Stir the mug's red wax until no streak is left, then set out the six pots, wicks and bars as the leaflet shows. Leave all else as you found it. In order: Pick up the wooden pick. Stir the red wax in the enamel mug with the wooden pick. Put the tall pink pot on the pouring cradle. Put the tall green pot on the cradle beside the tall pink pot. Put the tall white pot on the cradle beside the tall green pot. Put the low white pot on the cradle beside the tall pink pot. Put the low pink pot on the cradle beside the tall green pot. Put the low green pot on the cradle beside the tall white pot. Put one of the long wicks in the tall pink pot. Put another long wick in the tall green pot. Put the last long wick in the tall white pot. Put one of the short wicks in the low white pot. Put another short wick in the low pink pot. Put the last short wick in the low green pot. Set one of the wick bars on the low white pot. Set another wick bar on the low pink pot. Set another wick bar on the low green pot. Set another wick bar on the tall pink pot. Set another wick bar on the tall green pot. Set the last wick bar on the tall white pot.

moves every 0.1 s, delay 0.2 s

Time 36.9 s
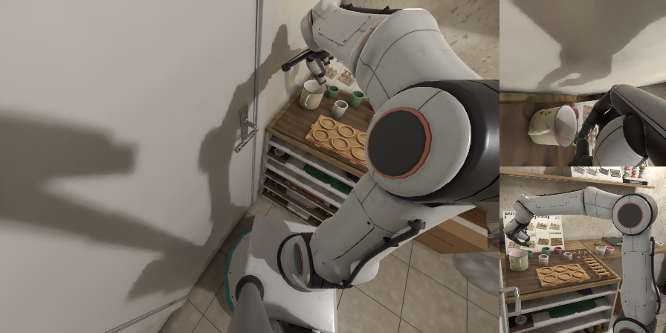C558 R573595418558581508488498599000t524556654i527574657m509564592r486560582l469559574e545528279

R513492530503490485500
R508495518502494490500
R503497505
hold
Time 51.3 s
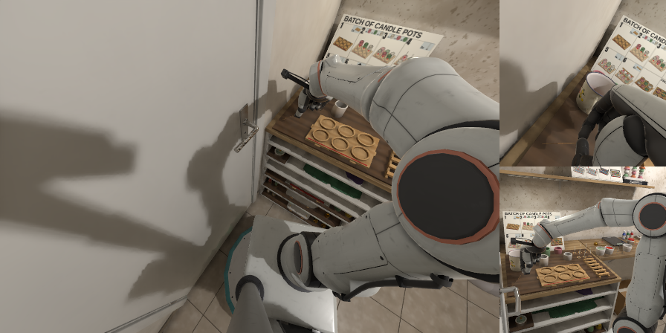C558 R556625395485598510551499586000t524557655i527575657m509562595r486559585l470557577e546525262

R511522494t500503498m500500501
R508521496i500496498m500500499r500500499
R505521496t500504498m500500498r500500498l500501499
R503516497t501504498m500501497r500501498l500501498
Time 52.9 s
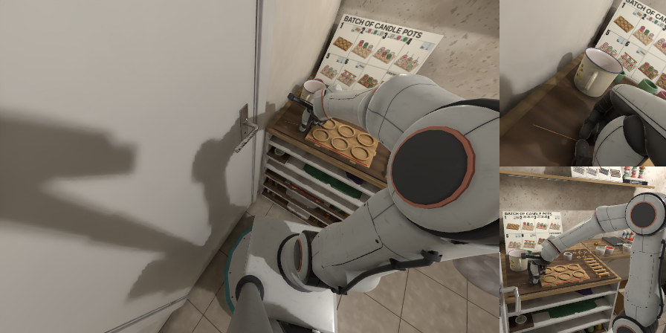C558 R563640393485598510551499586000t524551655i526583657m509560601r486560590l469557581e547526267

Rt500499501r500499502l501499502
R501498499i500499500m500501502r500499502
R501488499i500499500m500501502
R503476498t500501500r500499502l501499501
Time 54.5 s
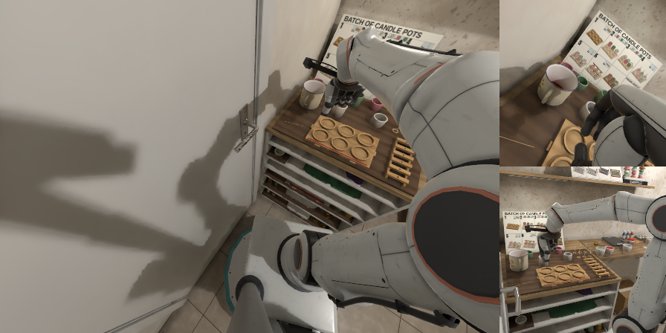C558 R577609384501600501557499582003t524549655i525585657m509561605r486557594l470555585e545525254

Rt500499501i499502502
Rt500489512i497515514
Rt499469521i495539521
Rt501450520i495554516
Rt499453510i499545505
Rt498467500i502524498
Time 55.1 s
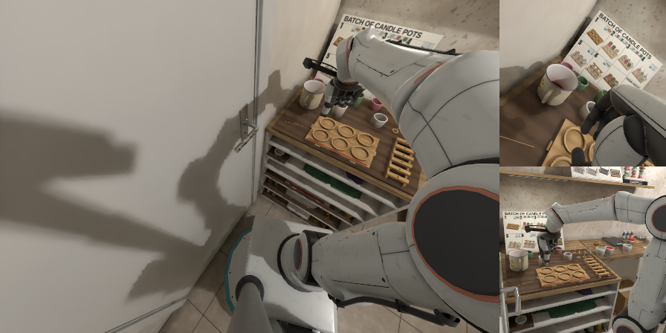C558 R577609384501600501557499582037t524529672i521612676m509561605r486557594l470555585e545525254

Rt497485497i502509498
Rt498492498i501503499
hold
hold
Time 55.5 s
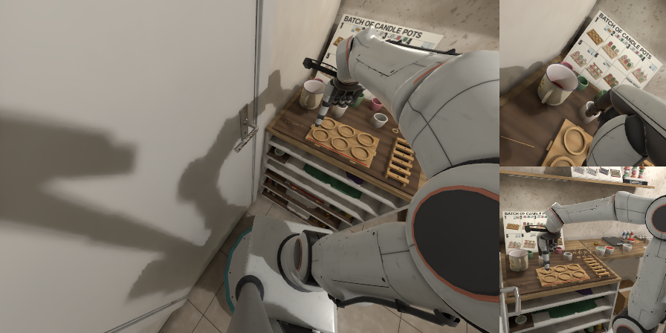C558 R577609384501600501557499582096t522487676i522648676m509561605r486557594l470555585e545525254

hold
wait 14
R503495520500493498500t500508502i500490502
R506491539500486496500t500514502i500485502
R507493542500483495500t500516501i500483501
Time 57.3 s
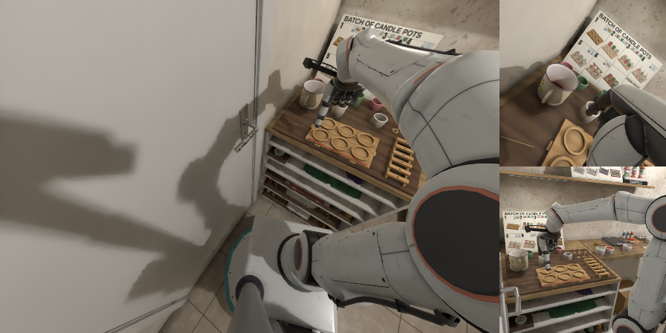C558 R577609385501600501556499583100t521484675i522648676m509561605r486557594l470555585e545525257

R505496534501482495500t500512500i500487500
R503497523502482495500t500509500i500488500
R502498517502482495500t500511500i500487500
R503498518502482495500t500512500i500487500
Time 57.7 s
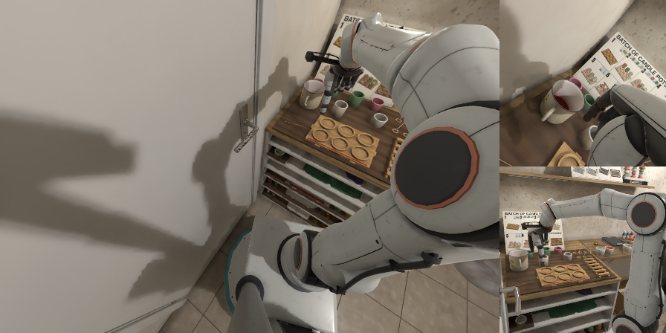C558 R579607402508600501533496594072t521502677i522628678m509561606r486557594l470555585e548526269

R504499524501482496500t500510500i500495500
R505499527501482496500t500510500i500496500
R504500528502482495500t500507500i500490500m500500498r500500499l500501499
R504499527502482495500t500499500i500498500m499500500r499500500l500501500
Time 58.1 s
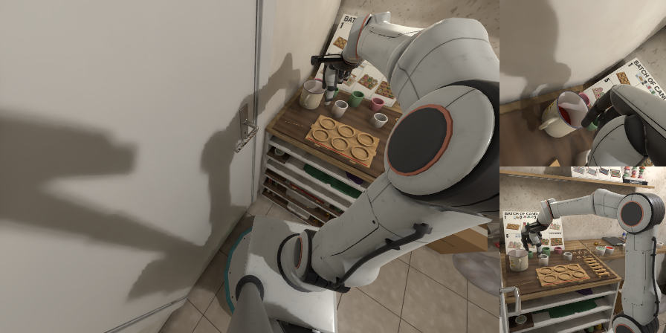C558 R581606411515599504506495600053t521514677i522615678m509561606r486557594l470555585e551528278

R505499528502481495500t500501500
R505500527502482496500m500500501r500500501l500500501
R504500527501482496500
R504499527501482496500
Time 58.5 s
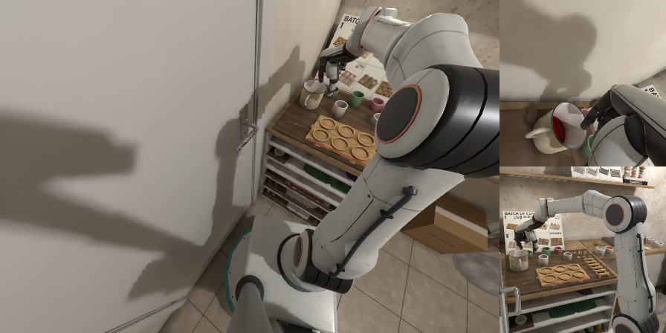C558 R583607424521597510477495597048t521518677i522612678m508561605r485557594l470556584e555532289

R505499527501482495500
R504500523502481495500
R503500520501482496500
R504503523501486497500
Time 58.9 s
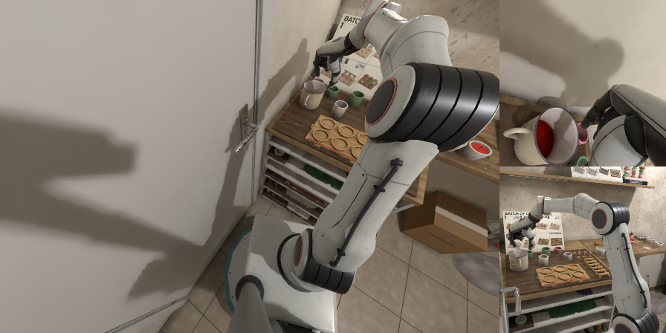C558 R585607436525596516452497588047t521519677i522613678m509562605r486557594l470556585e560539301

R505510530501490498500
R506521535501495499500
R507528536501498500500
R504520523
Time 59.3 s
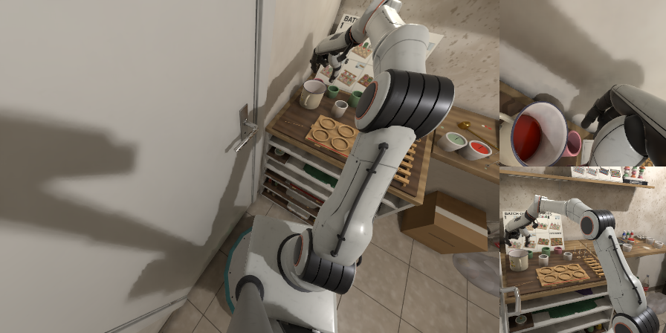C558 R587610448525594522436500577047t521519677i522613678m509562605r486557594l470556585e564551316

R501506508
hold
hold
R500512499t500503500i500497500
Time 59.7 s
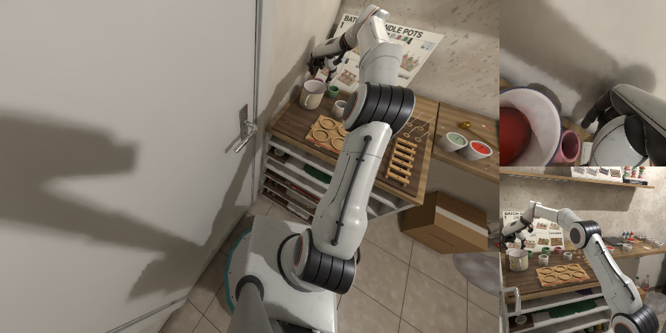C558 R588617456525594522435499576047t521519677i522613678m509562605r486557594l470556585e566558321

R500522500t500506500i500496500r500500499l500500499
R501524500t501515498i501486499m500500497r500501496l501500497
R500517499t500503500i500497500m500501500r500500499l501500500
R500510498t500497500i500502500m500500501r500500501
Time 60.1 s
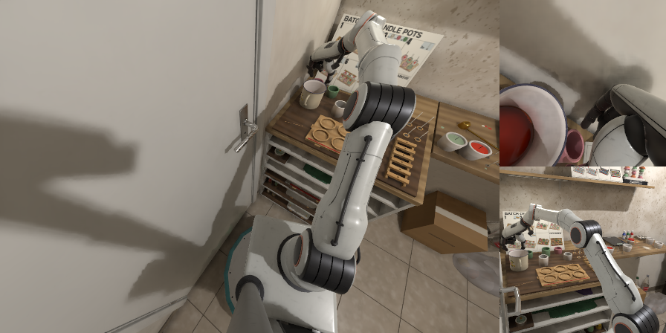C558 R588623457525594522435499576041t521523677i522610678m509562605r486557594l469556584e566558322

Rt499493501i499506501
Ri499504500l500500501
Rt500499500i500501500
hold
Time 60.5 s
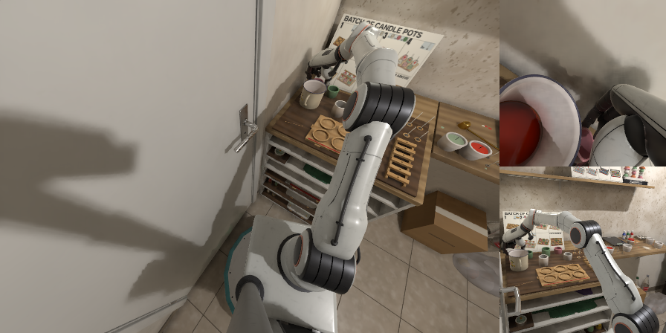C558 R588627456525594523435499576042t521523677i521611678m509562606r486557594l470556585e566558321

hold
Rt500507500i500495500
Rt500506500
Rt500506500i500495500
Rt500504500i500495500
Rt500504499m500500499r500500499l500500499
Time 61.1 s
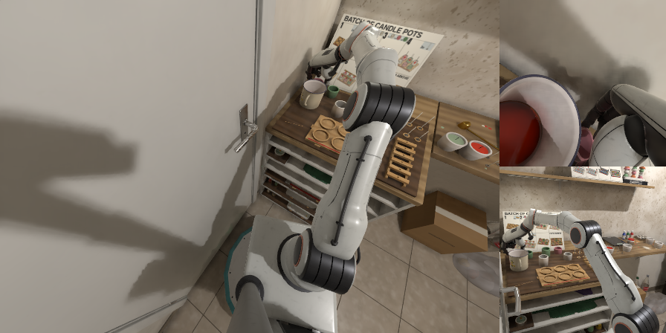C558 R588627456525594523435499576034t522529677i522606678m509562606r486557594l470556585e566558321

Rt500508499i500492499m500500496r500500496l500500496
Rt501512498i501488498m500499495l501500496
Rm500500495r500500496l501501496
R500498499t501513498i502487498m500500495r500500496l501501496
R500496499i501487498m500500495r500500496
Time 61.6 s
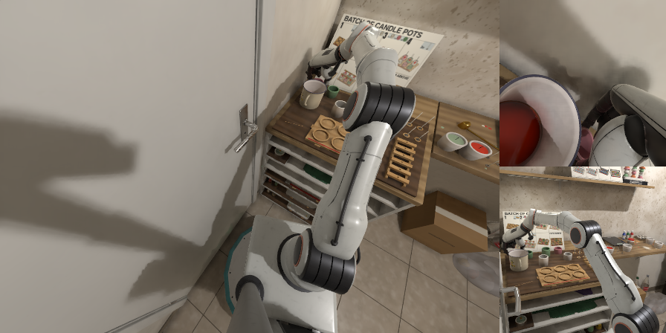C558 R588627456525594523435499576031t522530677i521604678m509561601r486557590l470556581e566558321

R500484499m500500496r500501496l501501497
R500465500m500500496r500501496l500501497
R500450498m500500496r500501496l500501497
R500445496i502488498m500500496r499501496l500501497
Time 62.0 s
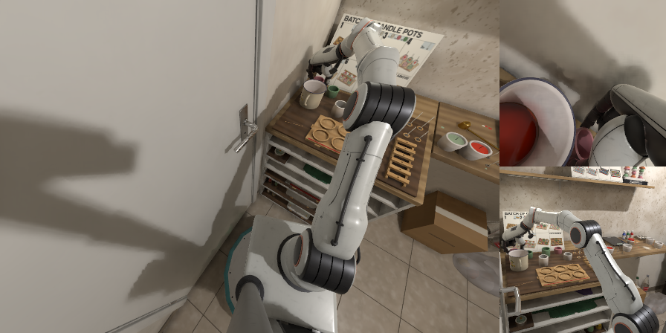C558 R588620457525594523435499576031t522530677i521604678m509561595r486558585l470557577e566558321

R500452486t500512498m500501496r499501497l500501497
R500463470i502489498r499501498
R501476457m500502498r500502498l500501498
R501489451t500513498i501488498
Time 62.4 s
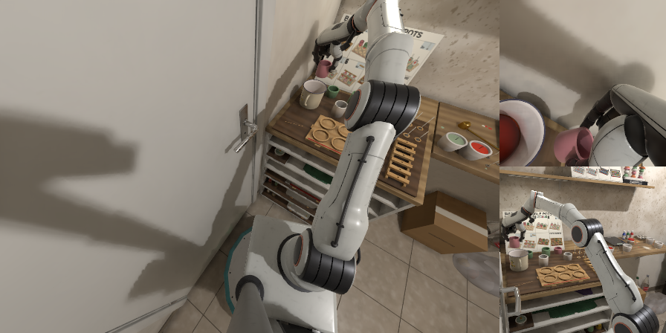C558 R588600450525594523435499576032t522530677i522604678m509562590r486559581l469559573e565552316

R501500449i501487498r500502499
R500503447
R501502445
R501502444i501488498
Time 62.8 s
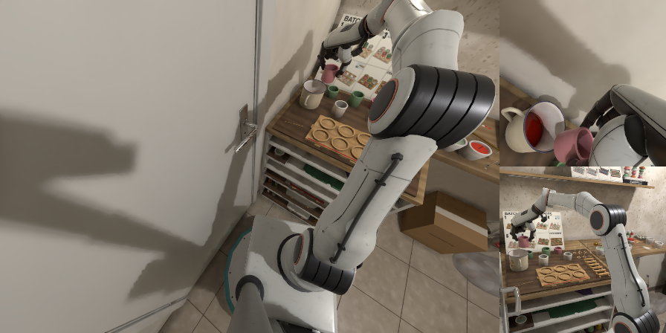C558 R588598429525594524435498576032t521530677i522604678m509564589r486561580l469560572e560536295

R501502444
R500503444t501512498i501489498
R500508447t501511498
R500520455
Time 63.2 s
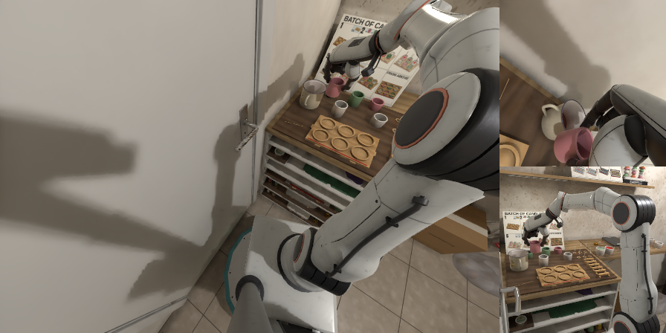C558 R589599405525594525435498576032t521530677i522604678m509564589r486561580l469560572e554528274

R501534466
R501547482
R500544495t501513498i501488498
R500525499498500500500
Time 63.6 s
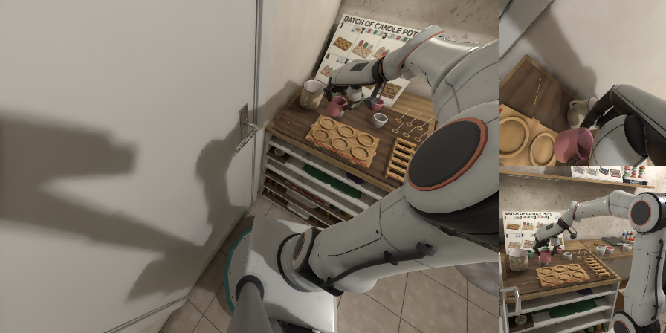C558 R589612391525594524435498576032t522530677i522604678m509564589r486561580l469560572e551526266

R499506499
hold
hold
hold
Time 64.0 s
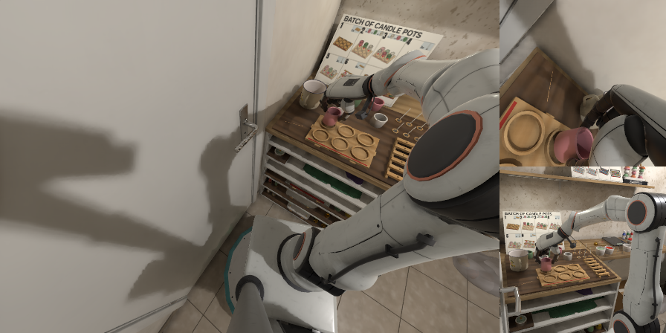C558 R589619391525594522435499576032t522530677i521604678m509564589r486561580l469560572e551526268

R501503499t500512498i501489498
R501507499501500500500
R501509499
R500507499
R500507499
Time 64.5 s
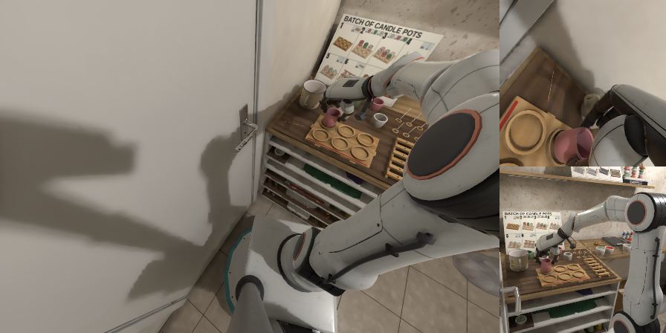C558 R589621391525594523435499576032t522530677i521604678m509564589r486561580l469560572e552526268

R499506499
R499503499
hold
hold
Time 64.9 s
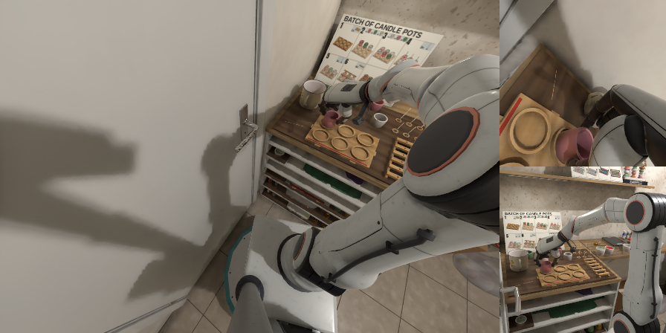C558 R589624391525594523435499576032t521530677i521604678m509564589r486561580l469560572e552526269

Rt501509499i501491499
Rt500503500i500497500
Rt500499500i500501500
Rt500499500i500501500
Rt500498500i500502500
Rt500498500i500502500
Rt500493500i500506500m500499502r500499502l500499502
Rt500492500i500507500m500499508r500496505
Rm500499508r500497508l501497507
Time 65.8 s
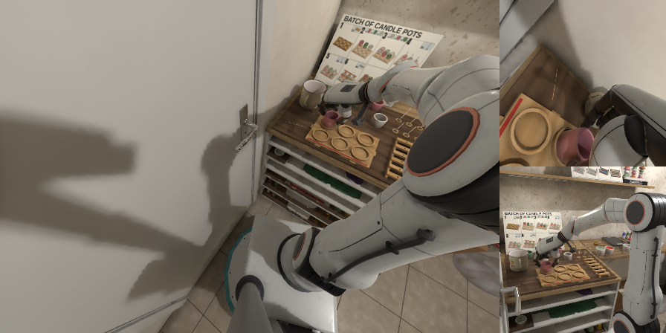C558 R589624391525594523435499576038t521526677i521608678m509563590r486560580l469559572e552527269

Rt501497500m500500509r500499506l501498504
Rm500500508r500500504l501498508
Rm500500507r500500503
Rr500500503l501499506
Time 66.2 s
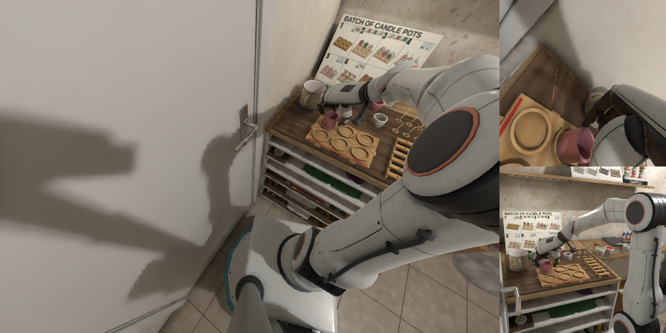C558 R589624391525594523435499576046t521520677i521613678m509562601r486558588l469556579e552527269

Rr500500503
Rr500500503
Rr500500503
R501496500
R503481502500502500500m500500501
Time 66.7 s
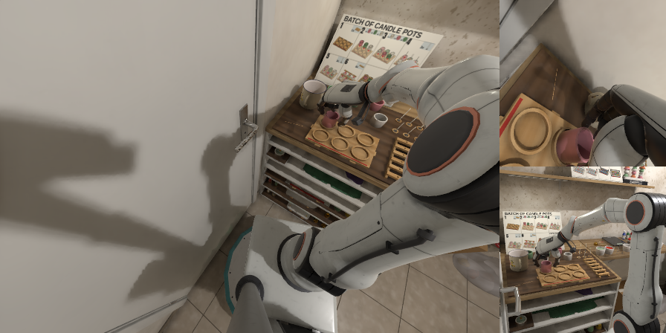C558 R589624391525594523435499576047t521520677i521613678m509562605r486557592l470555585e552526269

R507467506500506501500
R516470514500511503500
R524482522500516505500
R522494520500518505500
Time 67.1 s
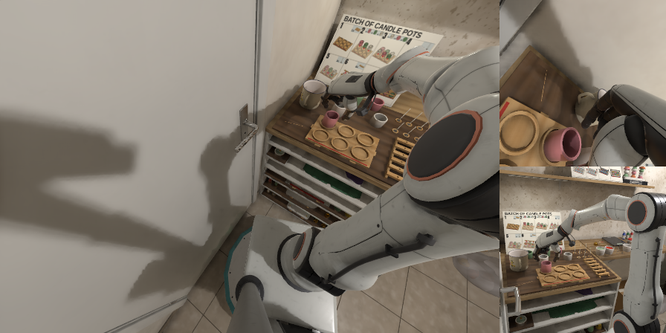C558 R593614395525594521442497582047t521520677i521613678m509562606r486557593l470555585e552526269

R515498514500518505500
R513499513501518504500
R516501514501518504500
R517501516500518504500
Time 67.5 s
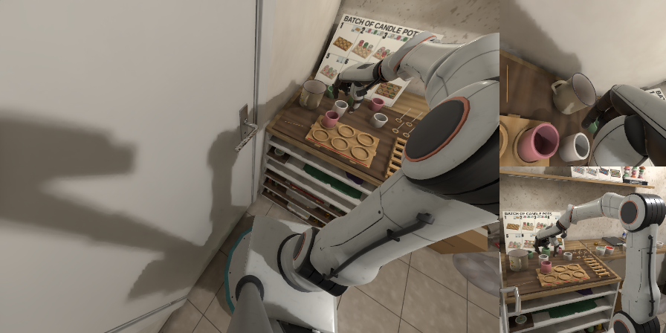C558 R600612402522597513467494594047t521520677i521613678m509562606r486557593l470555585e555528275

R518501516500518504500
R518501516501518504500
R518501515501518504500
R518501516500519504500
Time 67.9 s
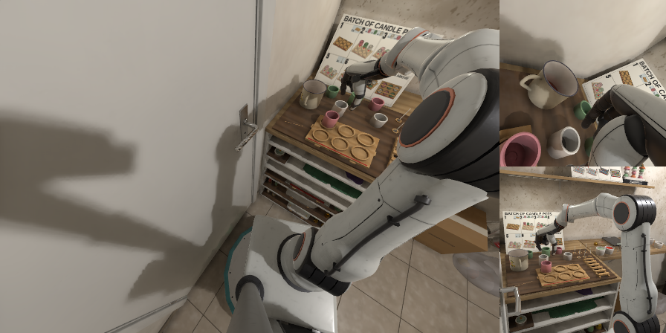C558 R608613408517598507494494600047t521520677i521613678m509562606r486557593l470555585e558530281

R518501516500519504500
R518501516501518504500
R519501516501518504500
R519502516500518504500
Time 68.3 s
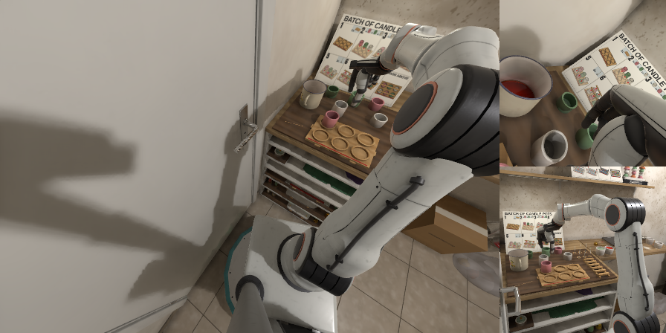C558 R615614415510599503522495597047t521520677i521613678m509562606r486557593l470555585e561533289

R517502515500518504500
R512501510500514503500
R507500505500511502500
R505500503500510501500
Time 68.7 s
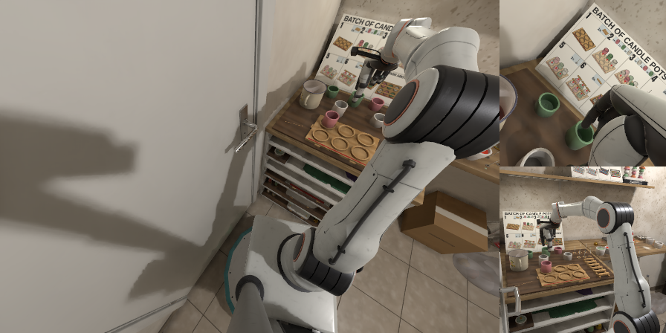C558 R622614421503600501546498589047t521520677i521613678m509562606r486557593l470555585e565538297

R507500505500509501500
R519503517500505501500
R530506526
R523506519
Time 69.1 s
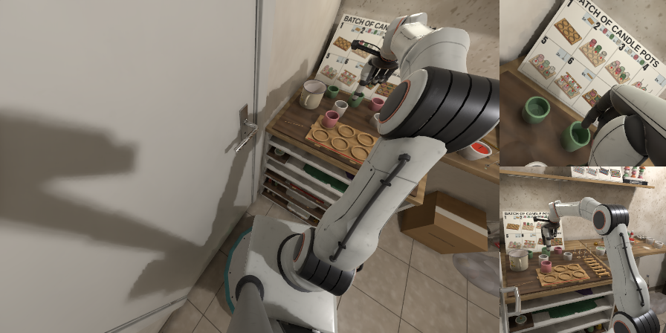C558 R627615426500600500557500582047t521520677i521613678m509562606r486557593l470555585e568542303

hold
hold
hold
hold
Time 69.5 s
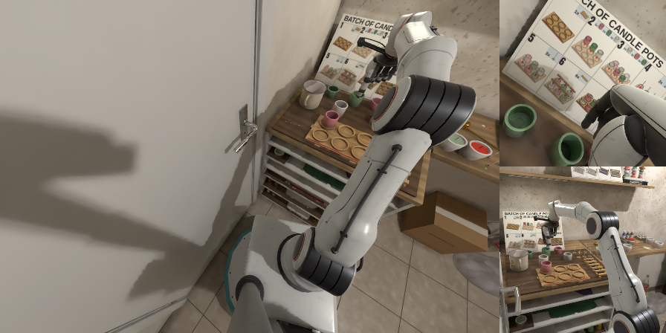C558 R632616430500600500557500582047t521520677i521613678m509562606r486557593l470555585e571547308

hold
R499498500
hold
hold
hold
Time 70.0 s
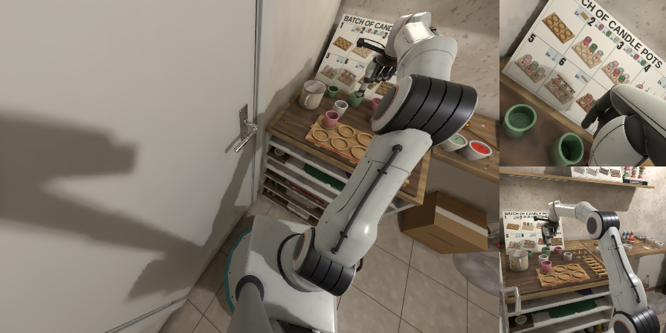C558 R632616431500600500557500582047t521520677i521613678m509562606r486557593l470555585e571547308

R500511500t500502500i501499500
R499522500t500506500i501495500m500500498r500500499l500500499
R499525500500500501500t500503500i500498500m500499500r500500501l501500500
R499519499t500503500i500497500r499500500l500500499
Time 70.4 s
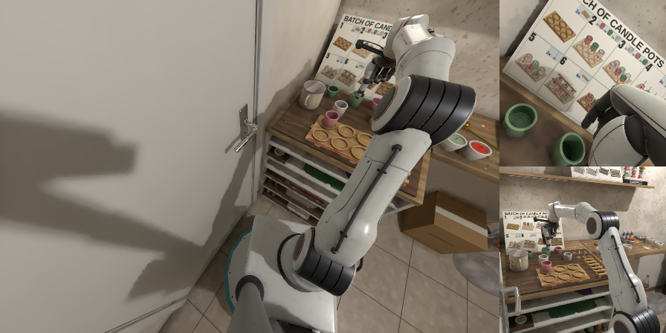C558 R632621431500600500557500582044t522521677i522612678m509562605r486557593l470555585e571548309

R500510498t500499500i499500500m500500501r500500501l500500501
hold
hold
hold
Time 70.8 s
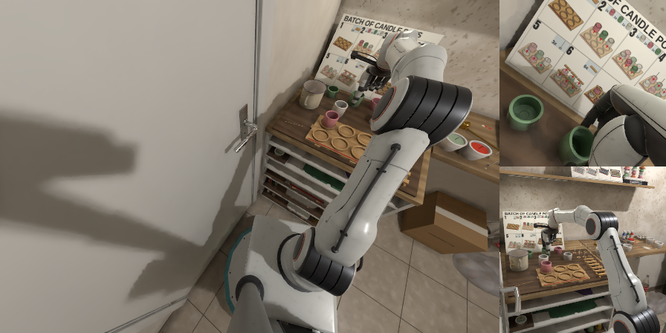C558 R632627431499600500557500582041t522523677i521610678m509562606r486557594l470555585e572548309

Rt499504500i500497500
Rt500506500i501495500
Rt500506500i501494500
Rt500505500i500494500
Rt500504499m500500499r500500499l500500499
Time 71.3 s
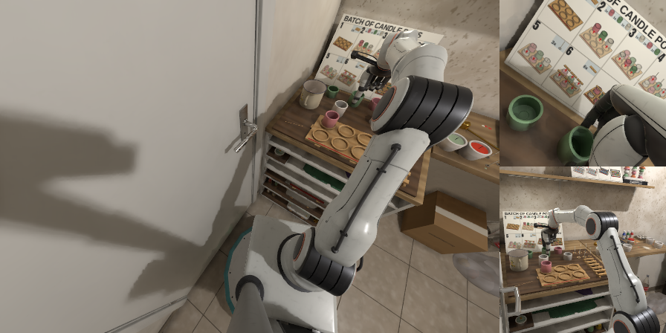C558 R632627431499600500557500582035t522528677i522606678m509562606r486557594l470555585e572548309

Rt500508499i500492499m500500496r500500496l501501497
Rt501512498i502488498m500499495l501501496
Rt501512498m500500495r500500496l501501496
Rt501513498i501487498m500500495r500500496l501501496
R500497499t501512498i501488498m500500496r500500496
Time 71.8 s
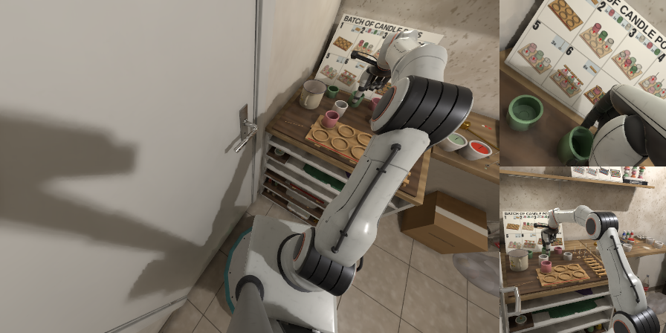C558 R632627431499600500557500582031t521530677i522603678m509562601r486557591l470556582e572548309

R499492498m500500496r500500496l501501497
R496476493t501511498i501489498m500500496r499501496l500501497
R493460486t501510498i501490498m500500496r499501496l500500497
R488455475t501509499i501491499m500500496r499501496l500501497
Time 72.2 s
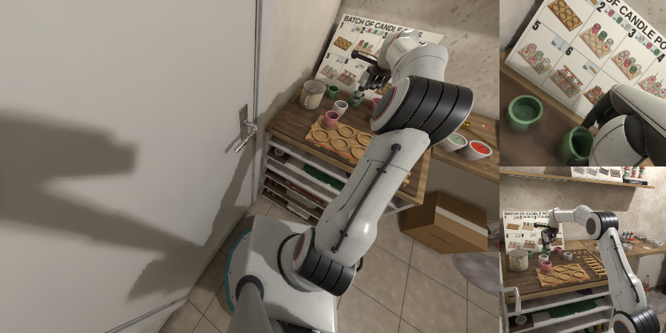C558 R632625430499600500557500582031t521530677i522603678m509562596r486557586l470557578e571547307

R483463466500500500500m500501496r500501496l500501497
R479479458t501510498i501490498
R476493453m500502498r500502498l500501498
R475501450t500507499i500493499
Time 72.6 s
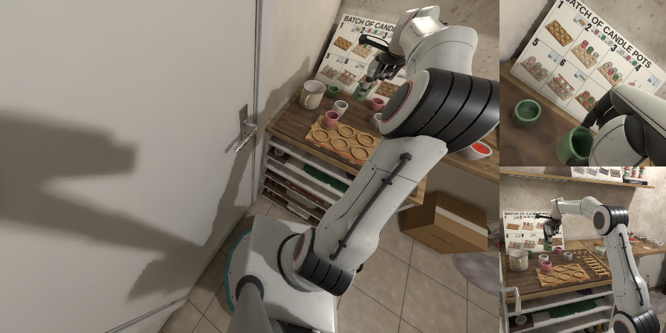C558 R626608419500600502557498582032t522530677i522604678m509562591r486559581l469559574e564536293

R475503450t500508499i500492499r499502500
R475506450t500513498i501488498
R475510451i502487498r500501500
R478521455t501512498i502488498r500501499
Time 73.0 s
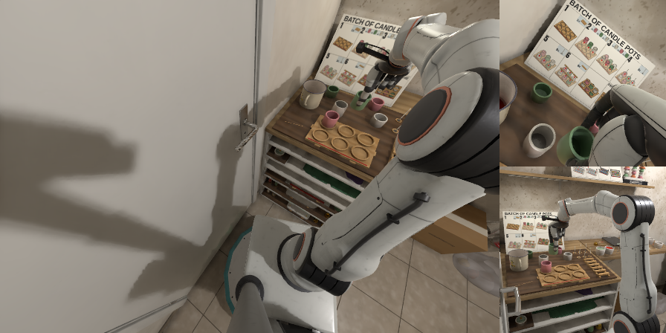C558 R616609398500600502557498582033t521530677i521603678m509564589r486560580l469560572e554527273

R481530462t501510498i501489498
R489522478i501490498
Rt501509499
Rt501511499
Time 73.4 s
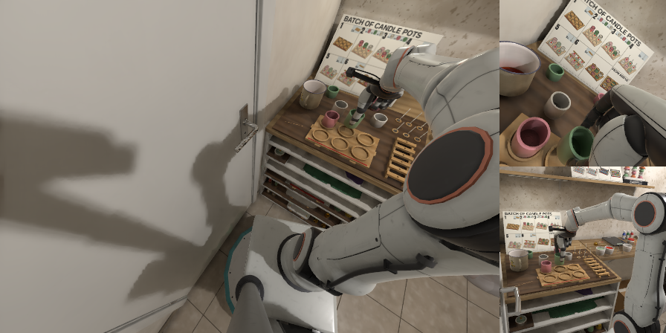C558 R607618381500600502557498582032t521530676i521603678m509564589r486561580l469560572e547525261

Rt501513498i501488498
Rt501514498
Rt501512498i501489498
R500501499t501511498i501490498
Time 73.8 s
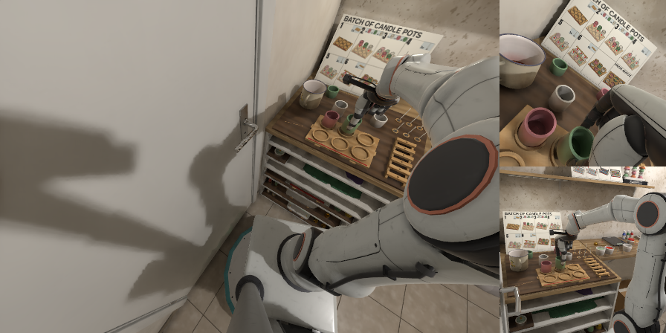C558 R607619380500600501557499582032t521530677i521603678m509564589r486561580l469560572e548525261

R501505500t501510499i501491499
R501508500499500500500t501509499i501492499
R500508499m500500499
R499506499t500508499
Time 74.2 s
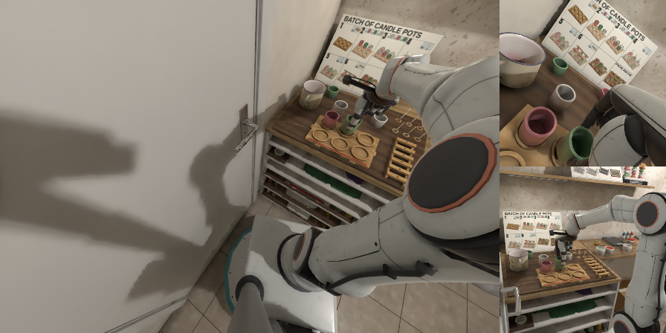C558 R607620381500600500557500582032t521530677i521603678m509564589r486561580l469560572e548526262

R500506499t500507499i501493499m500500501
R500504500t500506499m500499502r500499501l501499502
R500502499t500505499i500494499m500499503r500499502
Rm500499503r500499503l501499503
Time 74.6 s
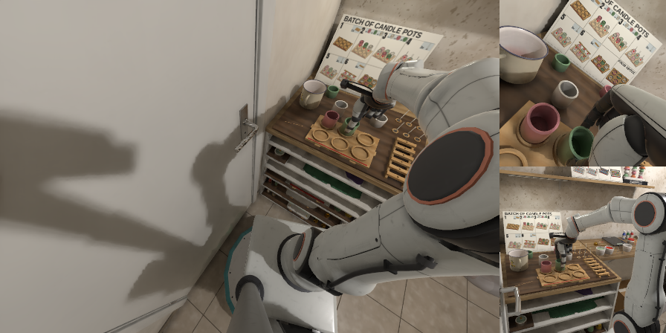C558 R607624380500600500557501582033t521530677i521604678m509564589r486561580l469560572e549526263

R500499499t501506499l501499502
Rt501509499i501492499m500500501
Rt501504499i501496499r500500499l500500499
Rt499500500i501500500m500500499
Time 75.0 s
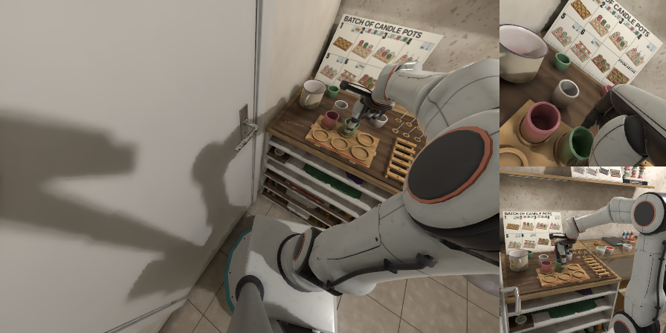C558 R607624380500600500557500582032t521530677i521603678m509563593r486560583l470558575e549526263

Rt500499500i500501500
Rt500498500i500502500
Rt500498500i499502500
Rt500497500i500503500
Rt500492500i500508500m500499505r500499503l501498503
